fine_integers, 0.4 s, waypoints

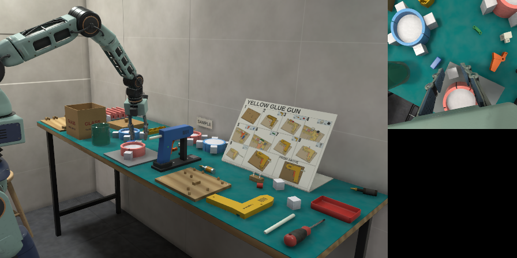R 666 119 68, 21 17 -96, 65 -76 0, 50. Base. Camera -201 -1199 520, 66 71 -26, 74 -68 2
66606,11915,6787,-28388,-10448,-3888,4955,0,0,0

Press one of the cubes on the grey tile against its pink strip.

67292,12411,4452,-28473,-10481,-3910,4955,-10,9,-1
